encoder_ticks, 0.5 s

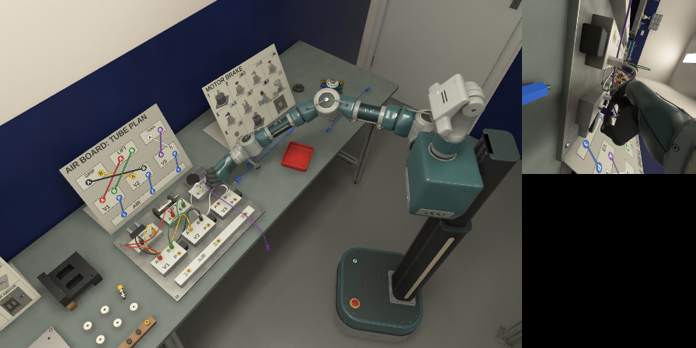R joints 88 19 -123 51 35 13 -2, 819 -43 886, 88 0 -48, -1 100 -1, 2, tips 18 34 107, 19 56 108, 7 45 62, -10 43 56, -22 41 51. Torso joints 655. Base. Camera 472 842 2100, 9 -61 -79, -99 -15 0
3051,2266,649,2624,2449,2198,2028,2,18,34,107,19,56,108,7,45,62,-10,43,56,-22,41,51,655,0,0,2048

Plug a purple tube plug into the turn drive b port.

3039,2278,670,2640,2445,2186,2007,0,18,45,101,21,46,102,7,45,62,-11,43,56,-21,41,51,654,0,0,2048
